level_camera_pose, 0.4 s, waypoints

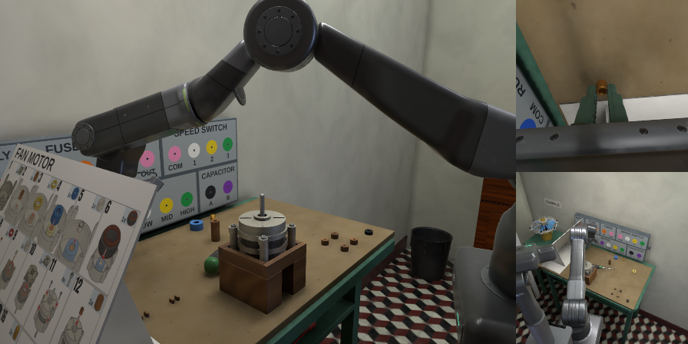R -299 324 645, -16 97 -18, 75 0 -66, 14. Base. Camera 381, 0 24 97, 100 1 0
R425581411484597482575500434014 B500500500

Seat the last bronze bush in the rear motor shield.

R457559405485597482576500435000
